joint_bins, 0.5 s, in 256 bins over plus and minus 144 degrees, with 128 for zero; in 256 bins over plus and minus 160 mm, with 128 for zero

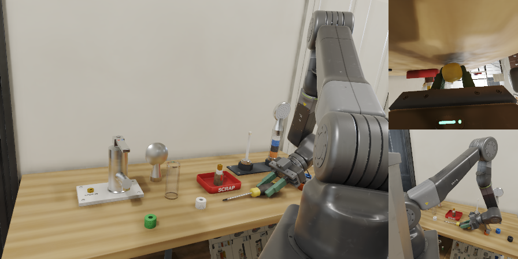R joints 71 66 83 43 77 24, 284 -322 20, 47 69 -55, -83 56 0, 33. Torso joints 502. Base. Camera 91 495 415, 48 -84 -26, -85 -51 8

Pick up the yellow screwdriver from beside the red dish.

120 110 138 117 115 139 3 128 128 128 128
